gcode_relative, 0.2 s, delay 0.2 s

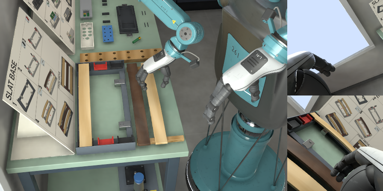R 422 -107 84, 0 0 -100, 94 -35 0, 45, tips 15 17 124, 21 77 125, 4 77 125. L 468 289 397, 0 0 -100, -100 0 0, 96, tips 15 12 123, 21 -106 124, 4 -106 125. Base. Camera 876 658 961, -33 -61 -72, -89 46 2

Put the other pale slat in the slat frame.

T1 G91 G1 X-0.7 Y0.4 Z-16.1 A0.3 B0.4 C0.0 S45.2
